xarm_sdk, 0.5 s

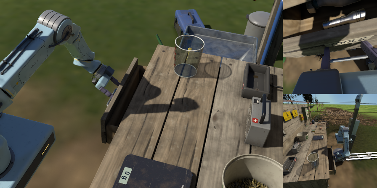R 294 581 784, 81 0 -58, 0 -100 -1, 72. Base. Camera 682 -504 1756, -19 73 -66, 96 29 4
arm.set_servo_cartesian([294.3, 580.8, 784.4, -179.5, -54.5, -0.5])
arm.set_gripper_position(850)
base.move(0.0, 0.0, 0.0)

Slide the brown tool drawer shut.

arm.set_servo_cartesian([374.3, 580.1, 785.3, -179.4, -55.1, -0.7])
base.move(-0.1, 0.0, 0.0)
